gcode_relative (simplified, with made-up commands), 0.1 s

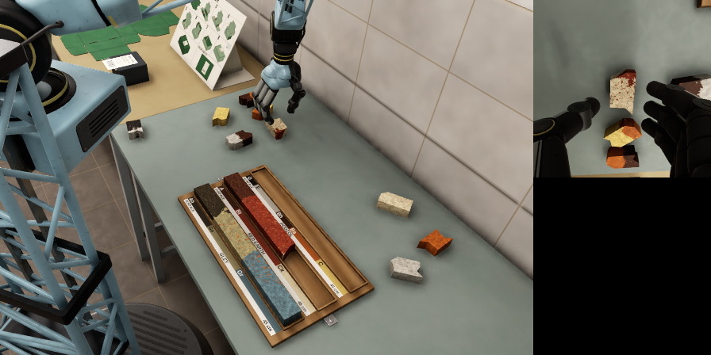R 705 -264 84, 0 1 -100, -69 72 1, 62, tips 0 -44 176, 30 41 178, 0 41 178, -30 41 178. Base. Camera -418 -575 889, 70 21 -69, 33 -94 4

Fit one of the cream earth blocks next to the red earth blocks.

G91 G1 X-0.8 Y0.2 Z-13.1 A0.0 B0.0 C0.0 S56.8
M100 (thumb) 0.0 3.8 0.0
M100 (index) 0.0 -3.3 0.0
M100 (middle) 0.0 -4.3 0.0
M100 (ring) 0.0 -4.1 0.0
